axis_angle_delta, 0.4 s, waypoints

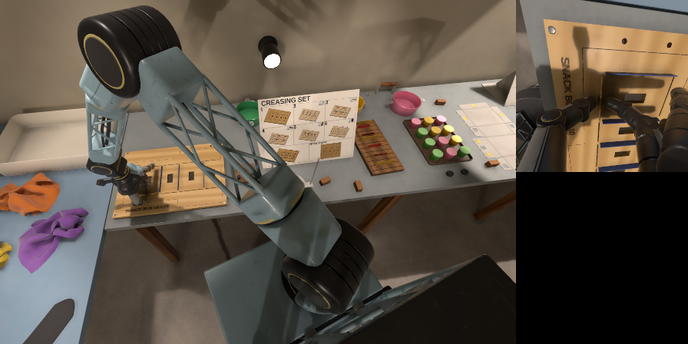R 639 382 45, 11 -6 -99, 95 -29 12, 13, tips 0 -20 175, 30 117 164, 0 16 177, -30 117 164. Base. Head -25 56. Camera 4 174 923, 50 -24 -83, -42 -91 0

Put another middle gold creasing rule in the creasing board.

position: -0.6 -1.5 4.5; gripper: 0.2; thumb: 0.0 0.4 0.0; index: 0.0 0.6 -0.6; middle: 0.0 -0.4 -0.1; ring: 0.0 0.8 -0.7
base: 0.0 0.0 0.0
